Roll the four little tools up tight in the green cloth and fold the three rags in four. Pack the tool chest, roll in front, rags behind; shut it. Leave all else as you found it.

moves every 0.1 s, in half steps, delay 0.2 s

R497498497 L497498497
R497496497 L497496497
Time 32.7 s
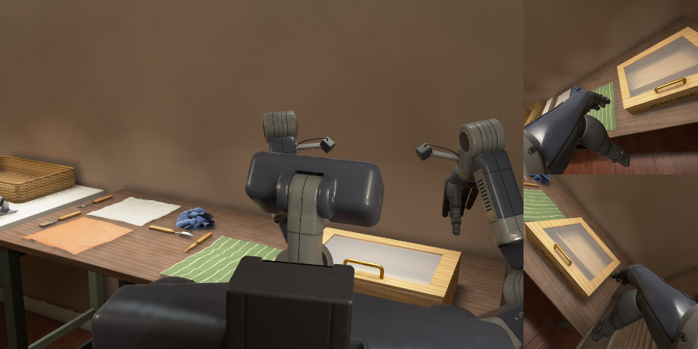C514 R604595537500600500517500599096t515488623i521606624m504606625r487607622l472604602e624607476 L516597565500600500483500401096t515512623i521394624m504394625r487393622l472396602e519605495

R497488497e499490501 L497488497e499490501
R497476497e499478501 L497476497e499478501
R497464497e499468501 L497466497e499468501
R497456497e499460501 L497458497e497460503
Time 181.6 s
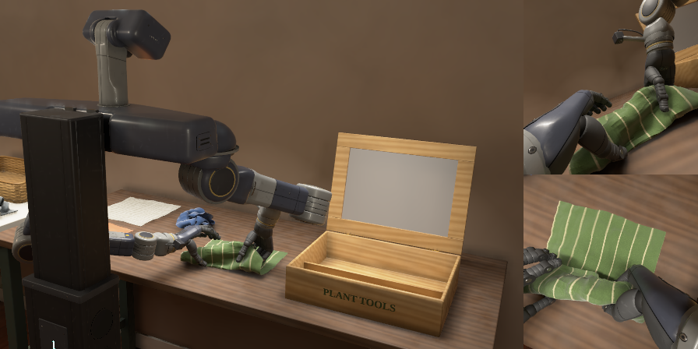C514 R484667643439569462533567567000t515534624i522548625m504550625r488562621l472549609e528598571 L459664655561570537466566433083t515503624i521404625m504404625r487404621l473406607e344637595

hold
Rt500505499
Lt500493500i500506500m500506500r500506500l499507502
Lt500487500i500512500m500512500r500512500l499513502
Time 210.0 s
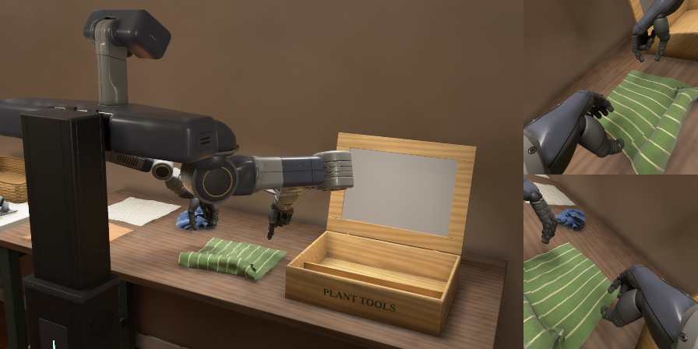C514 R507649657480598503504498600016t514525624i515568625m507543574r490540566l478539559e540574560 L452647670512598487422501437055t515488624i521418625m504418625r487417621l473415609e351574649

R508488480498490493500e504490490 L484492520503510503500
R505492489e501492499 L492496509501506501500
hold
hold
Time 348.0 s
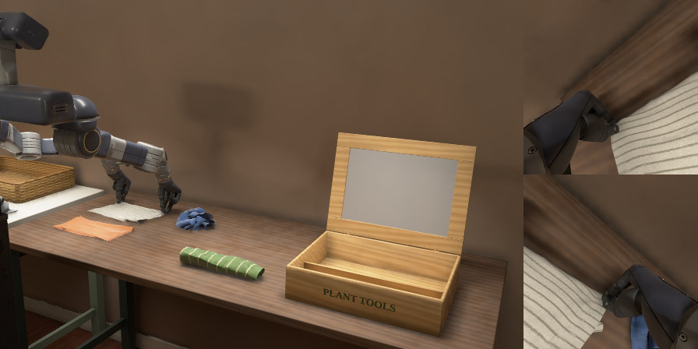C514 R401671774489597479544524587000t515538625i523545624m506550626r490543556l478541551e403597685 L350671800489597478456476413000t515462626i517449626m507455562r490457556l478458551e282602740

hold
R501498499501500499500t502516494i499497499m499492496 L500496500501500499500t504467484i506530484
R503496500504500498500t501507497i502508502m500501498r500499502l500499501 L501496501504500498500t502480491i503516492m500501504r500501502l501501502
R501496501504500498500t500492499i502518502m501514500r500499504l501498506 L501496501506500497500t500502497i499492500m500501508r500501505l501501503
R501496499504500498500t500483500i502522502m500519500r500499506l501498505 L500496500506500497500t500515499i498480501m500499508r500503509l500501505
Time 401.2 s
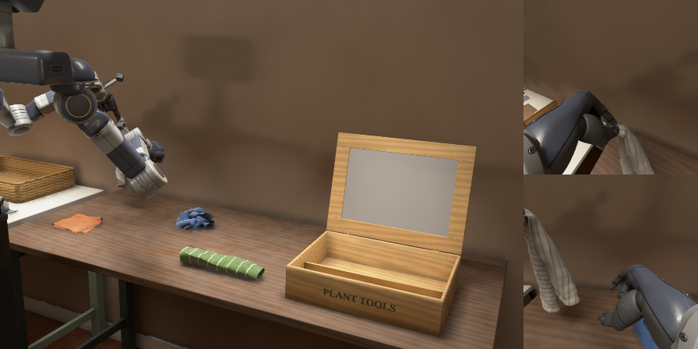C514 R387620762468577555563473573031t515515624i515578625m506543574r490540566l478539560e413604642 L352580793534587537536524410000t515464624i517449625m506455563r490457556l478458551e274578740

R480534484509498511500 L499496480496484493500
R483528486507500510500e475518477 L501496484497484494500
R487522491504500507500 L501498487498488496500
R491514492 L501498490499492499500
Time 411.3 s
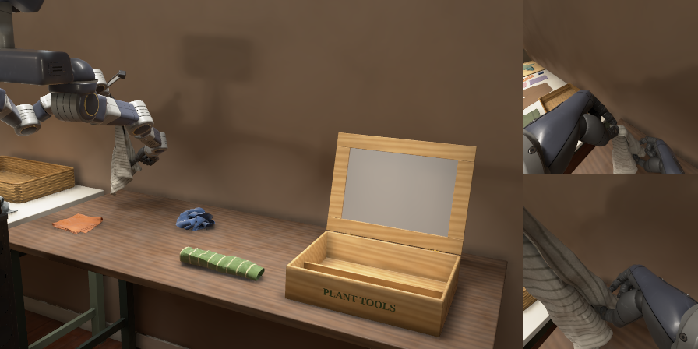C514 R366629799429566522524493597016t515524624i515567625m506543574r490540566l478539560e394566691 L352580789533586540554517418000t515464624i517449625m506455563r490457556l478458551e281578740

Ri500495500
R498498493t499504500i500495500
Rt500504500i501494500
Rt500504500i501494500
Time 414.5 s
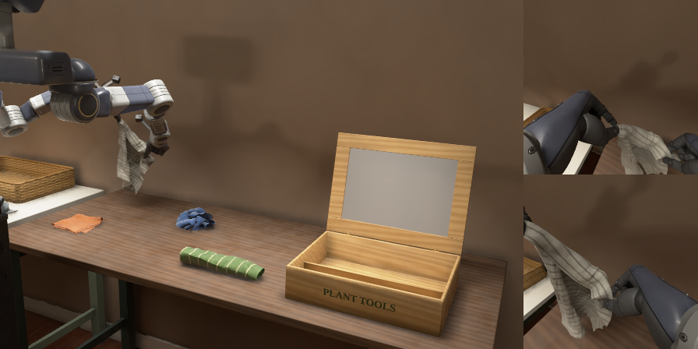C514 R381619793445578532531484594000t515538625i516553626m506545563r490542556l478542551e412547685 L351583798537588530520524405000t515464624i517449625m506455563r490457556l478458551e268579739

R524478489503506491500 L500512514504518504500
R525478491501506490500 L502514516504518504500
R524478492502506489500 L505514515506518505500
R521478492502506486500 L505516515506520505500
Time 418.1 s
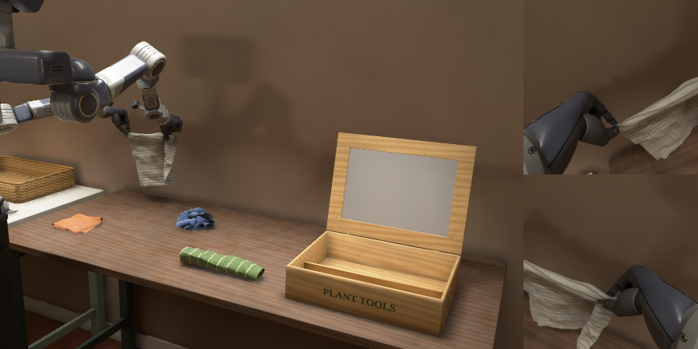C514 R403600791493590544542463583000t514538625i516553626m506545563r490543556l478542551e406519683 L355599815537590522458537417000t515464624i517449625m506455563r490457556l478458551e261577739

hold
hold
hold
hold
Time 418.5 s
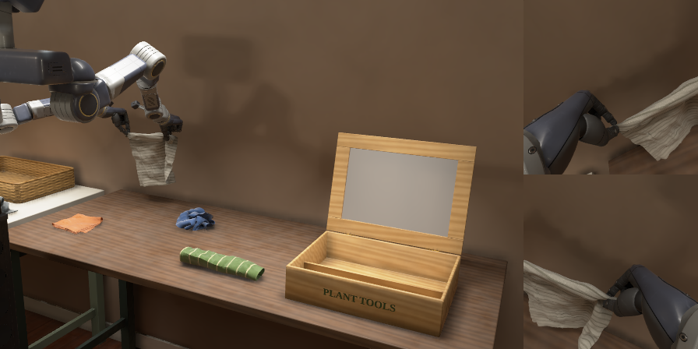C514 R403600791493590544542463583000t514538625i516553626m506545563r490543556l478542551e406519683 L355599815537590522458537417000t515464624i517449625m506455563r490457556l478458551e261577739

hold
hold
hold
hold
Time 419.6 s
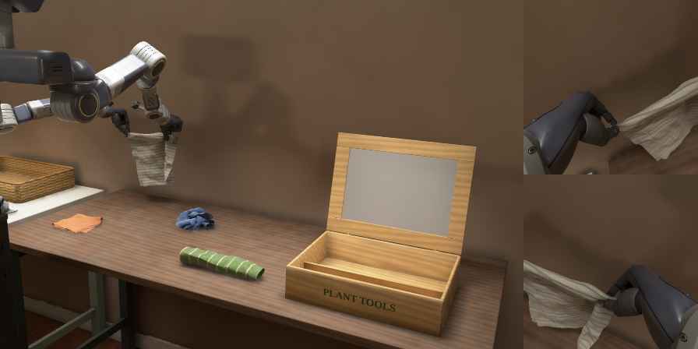C514 R403600791493590544542463583000t514538625i516553626m506545563r490543556l478542551e406519683 L355599815537590522458537417000t515464624i517449625m506455563r490457556l478458551e261577739

R501498496e494512495 Le503512508
Re493512496 Le506514508
Re493512496 L500498497e504514507
R500500494e494514497 Le504512507
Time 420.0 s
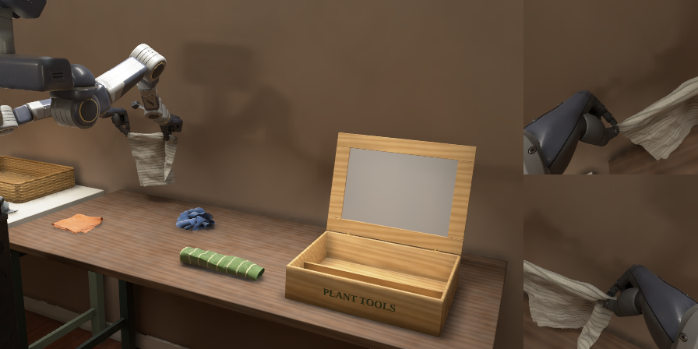C514 R403599791493590544542463583000t514538625i516553626m506545563r490543556l478542551e406521682 L355599815536590522458537417000t515464624i517449625m506455563r490457556l478458551e260579740

Re496510499 L500498497
hold
hold
hold
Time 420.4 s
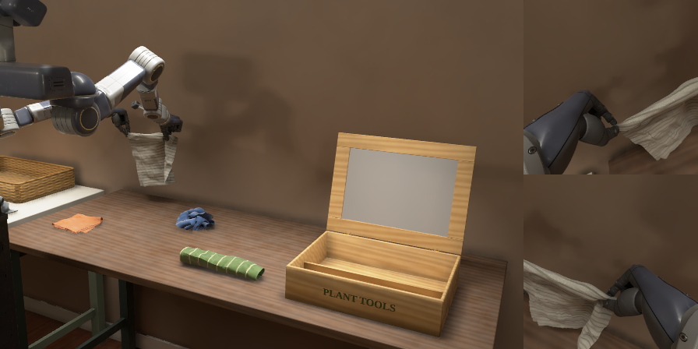C514 R403599791493590544542463583000t514538625i516553626m506545563r490543556l478542551e406523680 L355599815537590522458537417000t515464624i517449625m506455563r490457556l478458551e261581741

hold
hold
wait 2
Re518518498
Re537532493
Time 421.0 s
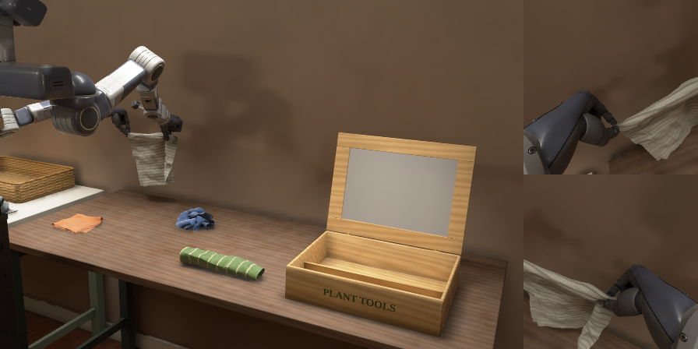C514 R403600791493590544542463583000t514538625i516553626m506545563r490543556l478542551e406523680 L355599815537590522458537417000t515464624i517449625m506455563r490457556l478458551e261581741

Re542542490 L501498496
Re542548490
Re539550490
Re536554490
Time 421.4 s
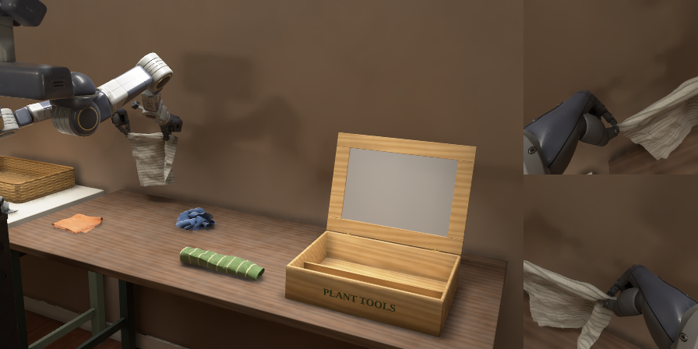C514 R403599791493590544542463583000t514538625i516553626m506545563r490543556l478542551e412528678 L355600815537590522458537417000t515464624i517449625m506455563r490457556l478458551e261582741

Re535562489
R500500497e528566493
Re522568494
Re518572492
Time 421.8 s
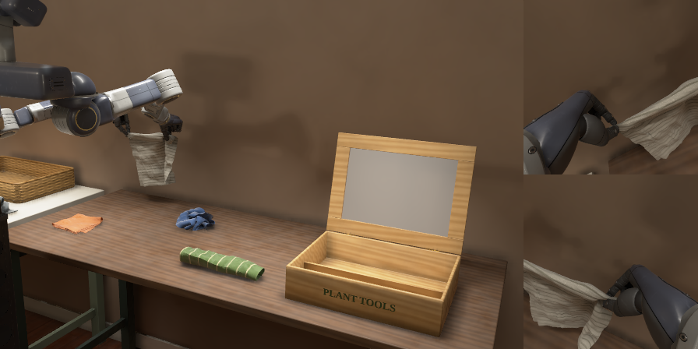C514 R403599791493590544542463583000t514538625i516553626m506545563r490543556l478542551e421539675 L355599815537590522458537417000t515464624i517449625m506455563r490457556l478458551e261581741

Re514572494
Re505574494
Re499570499
Re493572499
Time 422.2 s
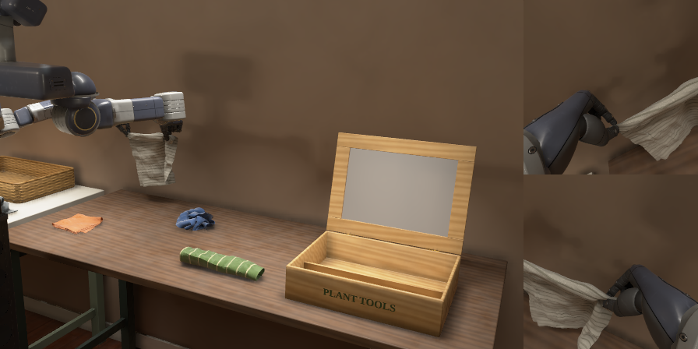C514 R403599791493590544542463583000t514538625i516553626m506545563r490543556l478542551e425554673 L356599815536590522458537417000t515464624i517449625m506455563r490457556l478458551e261581741

Re487572499
Re480570501
Re475566504
Re469564504
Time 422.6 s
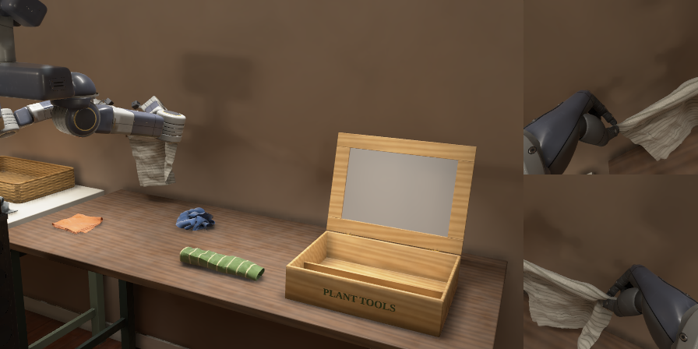C514 R403600791493590544542463583000t514538625i516553626m506545563r490543556l478542551e424569672 L356599815537590522458537417000t515464624i517449625m506455563r490457556l478458551e261582741

Re472548507
hold
hold
hold
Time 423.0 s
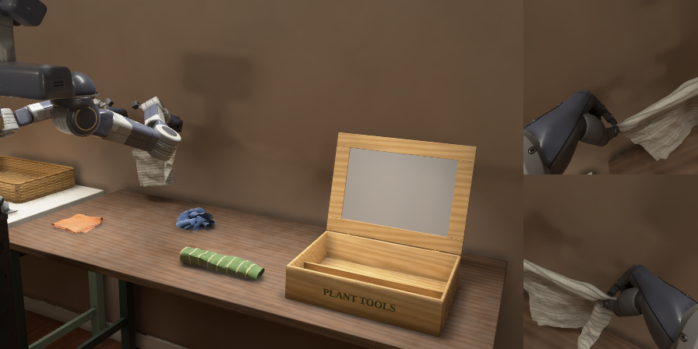C514 R403600791493590544542463583000t514538625i516553626m506545563r490543556l478542551e419582673 L355600815536590522458537417000t515464624i517449625m506455563r490457556l478458551e261581741

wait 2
R500496497e497504503 L500496497e504500504
Re499510504 Le506506505
Re500512506 Le504510507
Re502512507 Le504512507
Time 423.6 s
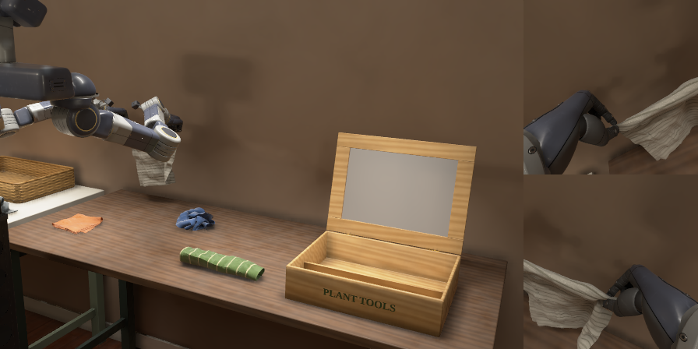C514 R403599791493589544542463583000t514538625i516553626m506545563r490543556l478542551e419583673 L355599815536590522458537417000t515464624i517449625m506455563r490457556l478458551e261582741

Re500514508 Le506514508
Re500516508 Le506516508
Re500516508 Le506518508
Re500518508 Le506516508
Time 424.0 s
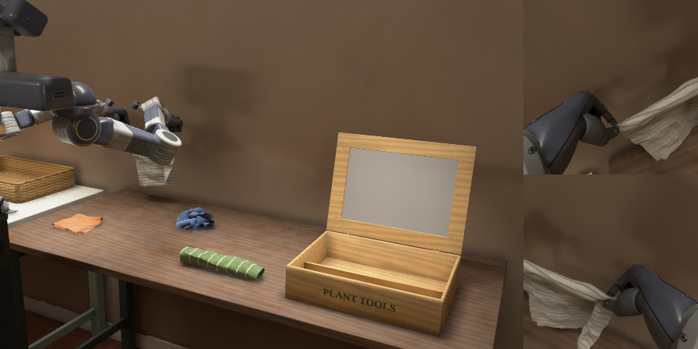C514 R403600791493590544542463583000t514538625i516553626m506545563r490543556l478542551e419586674 L355599815536590522458537417000t515464624i517449625m506455563r490457556l478458551e261584742

Re500516508 Le507516507
Re499514507 Le507514507
R500498497e499512507 Le507512504
Re497510506 L500498497e507510504
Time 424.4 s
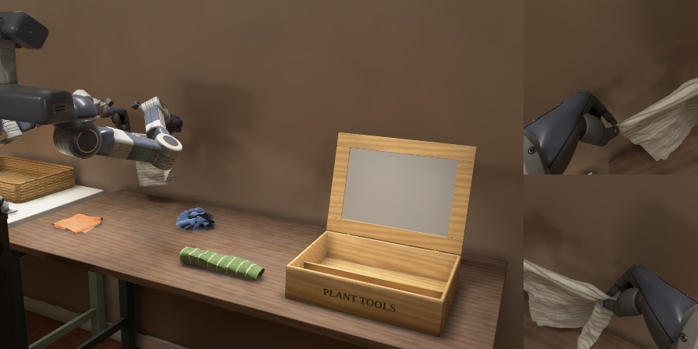C514 R403599791493589544542462583000t514538625i516553626m506545563r490543556l478542551e420590675 L355599815536590522458537417000t515464624i517449625m506455563r490457556l478458551e261588743

L500500497
hold
hold
hold
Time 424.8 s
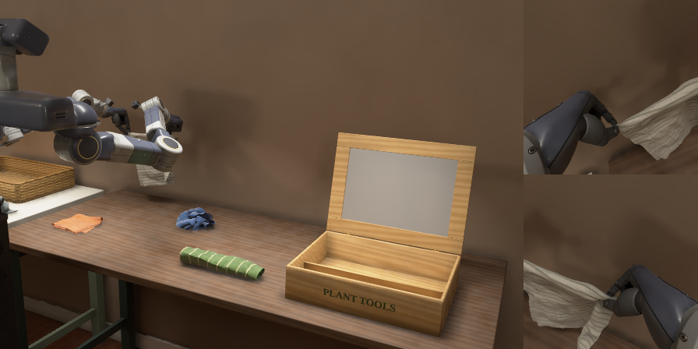C514 R403599791493590544542462583000t514538625i516553626m506545563r490543556l478542551e420592676 L355599815536590522458537417000t515464624i517449625m506455563r490457556l478458551e262590744

R497502489 L495500487
R492504479499500501500 L492500479499500501500
R489506471497500503500 L488500472
R486506465496500502500 L485498467496500502500
R482506461496500502500 L485498461
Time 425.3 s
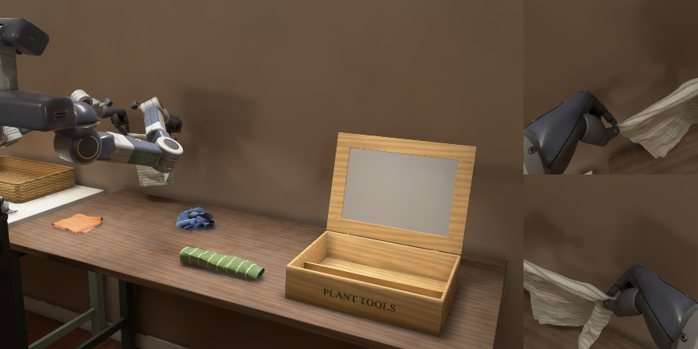C514 R402600790493590544542463583000t514538625i516553626m506545563r490543556l478542551e420593675 L355599814536591522458537417000t515464624i517449625m506455563r490457556l478458551e261591744

R482508458496500502500 L482498458496500502500
R482508458496500502500 L482500458494500500500
R482508458496500502500e511510485 L483500457494500500500e477502492
R482508458496500502500e511508485 L483500457496502502500
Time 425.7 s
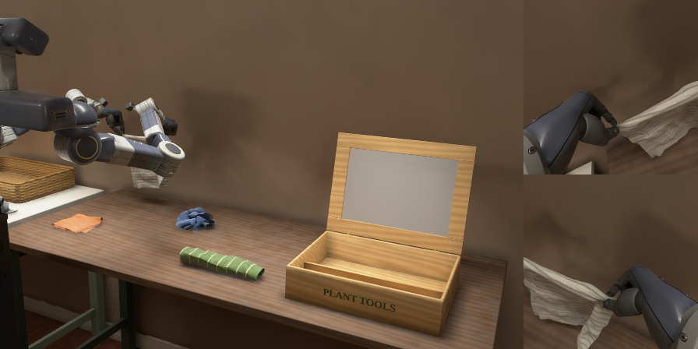C514 R399602782492591541543466584000t514538625i516553626m506545563r490543556l478542551e422596672 L351599806535592520458534416000t515464624i517449625m506455563r490457556l478458551e256593742

R480508457494500503500e508510486 L482498458496502502500
R482510458e507510487 L482498458496500502500
R480510460496498502500 L483500457496500502500
R482508458496500502500 L483500457494500500500
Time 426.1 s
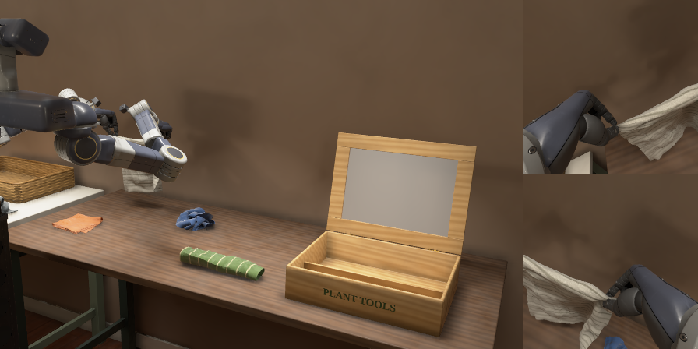C514 R394604773490592538543469585000t514538625i516553626m506545563r490543556l478542551e425598668 L347600797535592516457531415000t515464624i517449625m506455563r490457556l478458551e250594740

R482506458494500503500 L483498457493500502500
R482508458 L482500458
R482510458496500502500 L483502460496502502500e481500491
R482510458494500503500 L483502460496502502500
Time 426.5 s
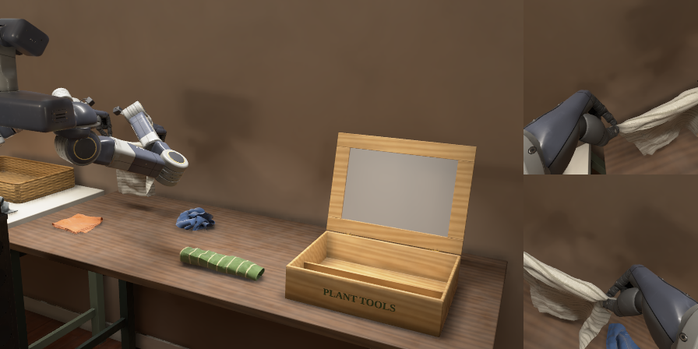C514 R390606764489593536544472586000t514538625i516553626m506545563r490543556l478542551e426601665 L343600788534593513457528414000t515464624i517449625m506455563r490457556l478458551e246595738

R480510460 L482502458496500502500
R480510460496500502500e505506489 L482504458494500503500
R482510458494500503500e505506489 L482504458494500503500
R482510458494500503500e503508491 L482504458494500503500
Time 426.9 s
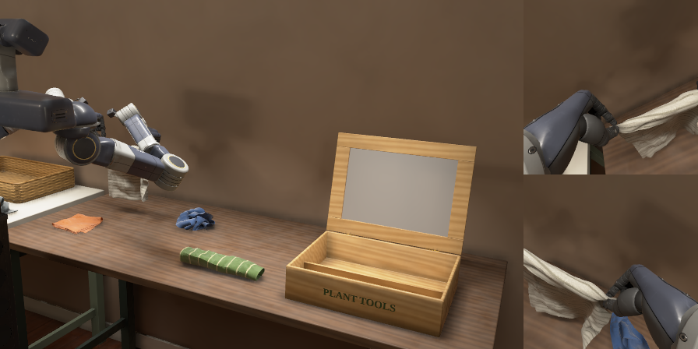C514 R386608757487593533544475586000t514538625i516553626m506545563r490543556l478542551e426604662 L339600780533594510456525414000t515464624i517449625m506455563r490457556l478458551e242596736

R480512460494500503500e501510490 L482506458494500503500
R482512461494500503500e500508492 L483506460494500503500
R482512461496500502500 L483508460496502502500
R480512460496500502500 L480508460496502502500
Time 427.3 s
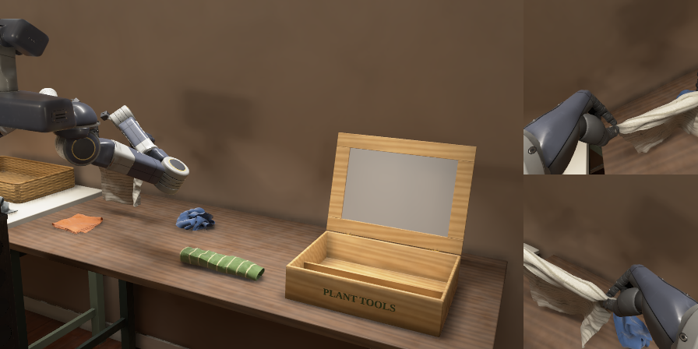C514 R381611747485594530545480587000t515538625i516553626m506545563r490543556l478542551e427606660 L335602771531595506456520412000t515464624i517449625m506455563r490457556l478458551e238597733

R480512460494500503500 L480506460494500503500
R483510462494500503500 L483506462494500503500
R486508468496498502500 L486506468496500502500e488500492
R489508476497498500500 L489504476e488498492
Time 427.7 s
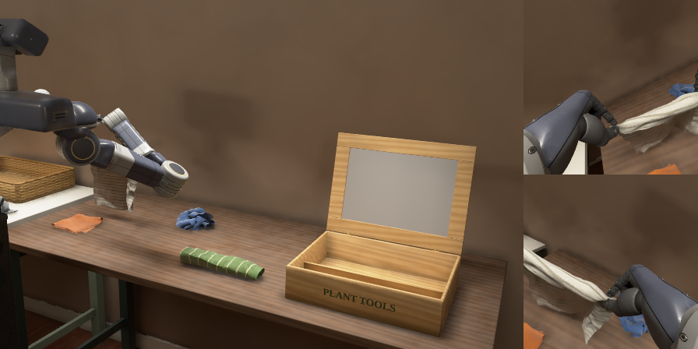C514 R377614739484595526545483588000t515538625i516553626m506545563r490543556l478542551e427609658 L330604762530595503456517412000t515464624i517449625m506455563r490457556l478458551e235599730

R494506483497500500500 L494502483499500501500
R497502489 L497500489
L498500496499500501500
hold
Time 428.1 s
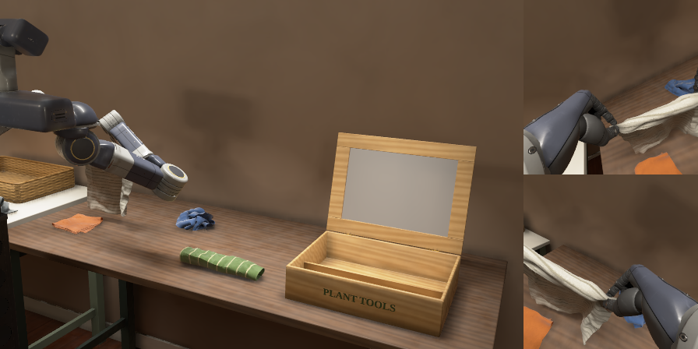C514 R375615734483595524544486588000t515538625i516553626m506545563r490543556l478542551e426610657 L328605757529596501456515412000t515464624i517449625m506455563r490457556l478458551e233599729

hold
hold
hold
R499498499
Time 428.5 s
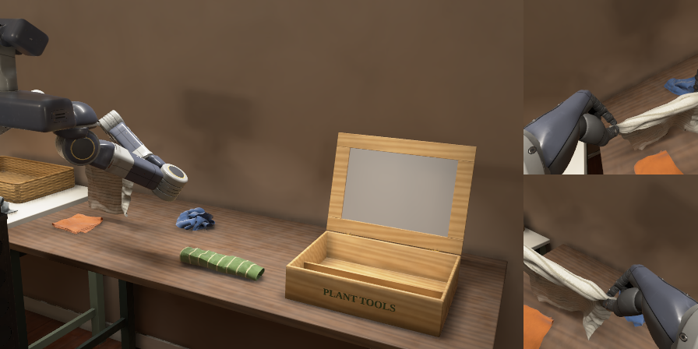C514 R374616733483596524545486588000t515538625i516553626m506545563r490543556l478542551e426610657 L328605757529596500456514411000t515464624i517449625m506455563r490457556l478458551e233598729

R500498500
hold
hold
R500498497
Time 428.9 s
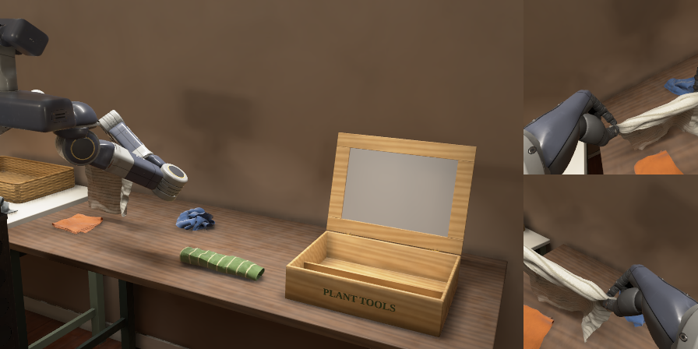C514 R374616733483596524545486588000t515538625i516553626m506545563r490543556l478542551e426610657 L328605757529596501456514411000t515464624i517449625m506455563r490457556l478458551e233598729

hold
hold
hold
hold
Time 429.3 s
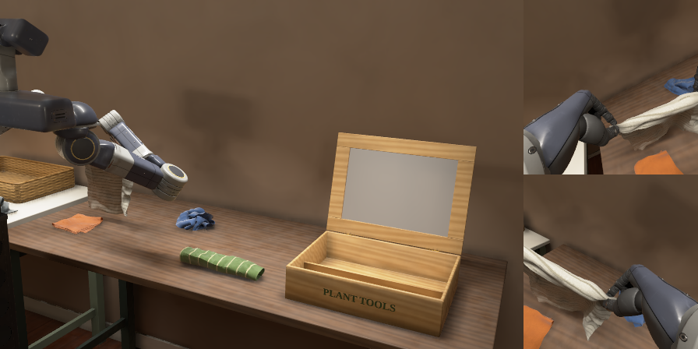C514 R374616733483596524545486588000t515538625i516553626m506545563r490543556l478542551e426610657 L328605757529596501456514411000t515464624i517449625m506455563r490457556l478458551e233598729

hold
R501506499 L501506499
R501512501499500501500 L501514501499500501500
R503518503e501504493 L502522504497500500500
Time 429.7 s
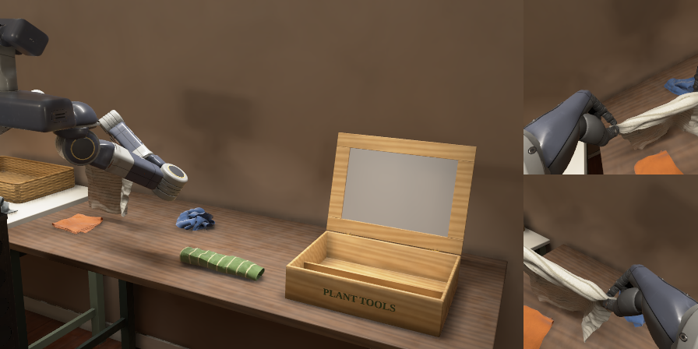C514 R374615733483596524545486588000t515538625i516553626m506545563r490543556l478542551e426610657 L328605757529596500456514411000t515464624i517449625m506455563r490457556l478458551e233598729

R503524506496500502500 L504528507496500502500
R504528507496500502500 L507530512
R506526511497500503500 L509530517497500503500
R510524515497500503500 L511528521496500502500
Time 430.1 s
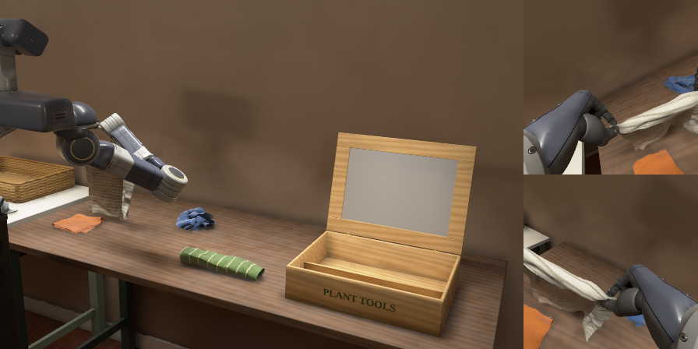C514 R375620734482596522545488589000t515538625i516553626m506545563r490543556l478542551e426611656 L328610758528596498456511411000t515464624i517449625m506455563r490457556l478458551e233601728

R510522518496500502500 L513524524496500502500
R511520521496500502500 L515522525
R511518524496500502500 L515522528496500502500e515498511
R513516524 L515520528
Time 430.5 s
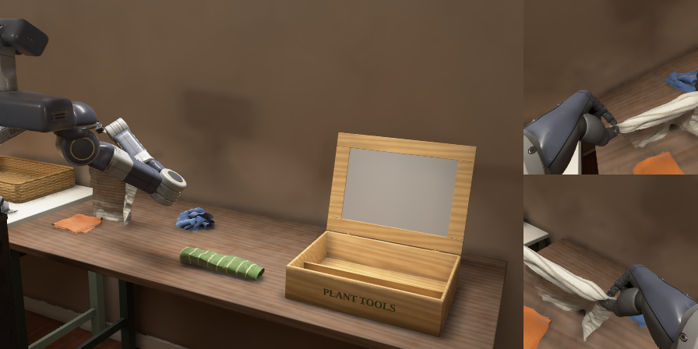C514 R377625738480596519545491589000t515538625i516553626m506545563r490543556l478542551e425614655 L331616763526596495455508411000t515464624i517449625m506455563r490457556l478458551e235604729

R513516524499500501500 L514520526497500503500
R512518522497500503500 L514522526
R512518522496500502500e500494508 L514524526499500501500
R511518521 L512524525
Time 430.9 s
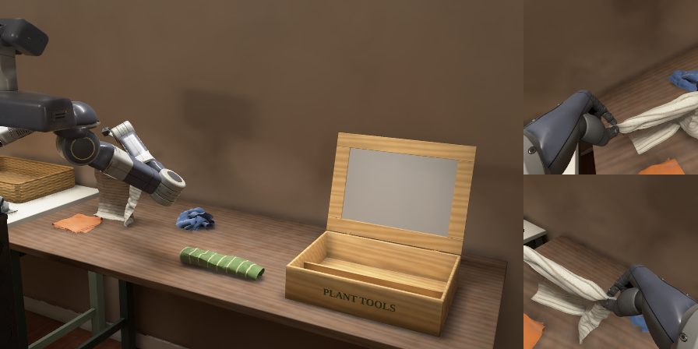C514 R379629744479596517545494589000t515538625i516553626m506545563r490543556l478542551e425614656 L334621769525597493455505411000t515464624i517449625m506455563r490457556l478458551e239604731

R511518521 L512524525
R511520521 L513524524500500500500
R512522519500500500500 L513526524
R512522519 L512526522e514502505
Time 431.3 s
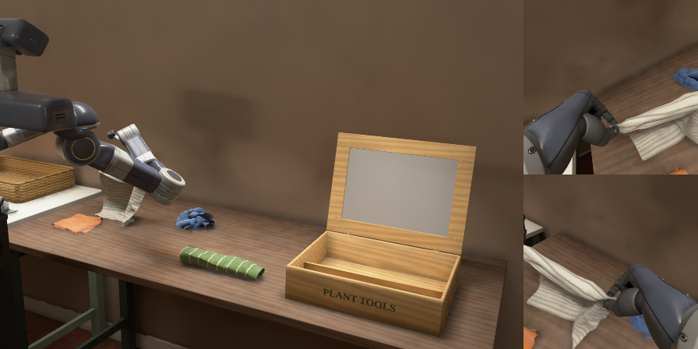C514 R382634749478597514545497589000t515538625i516553626m506545563r490543556l478542551e424614657 L337627776524597492455503411000t515464624i517449625m506455563r490457556l478458551e242605732

R511522521 L512526522500498500500
R509522520 L512524525
R510522518499500501500 L512526525500500500500
R512520519 L512526522
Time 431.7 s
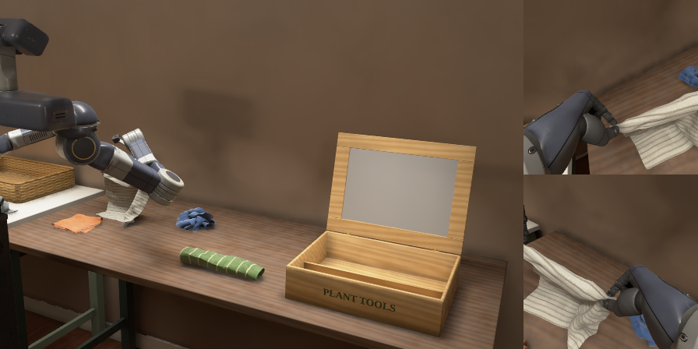C514 R385639754478597514545497589000t515538625i516553626m506545563r490543556l478542551e423614658 L340633781524597491455503411000t515464624i517449625m506455563r490457556l478458551e245606733

R511520521 L512526522500500500500
R509522520 L513526524
R510522518 L512524525
R512522519 L511524524500500500500
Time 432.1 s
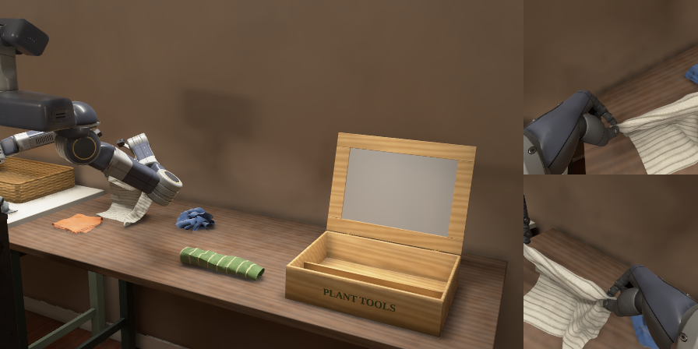C514 R387644759478597513545498589000t515538625i516553626m506545563r490543556l478542551e421615659 L343639787523597491455502411000t515464624i517449625m506455563r490457556l478458551e249608734

R511520521e496494513 L511526524
R511520521 L513526524500500500500
R512520519 L513524524e523496511
R510522518499500501500 L513524524
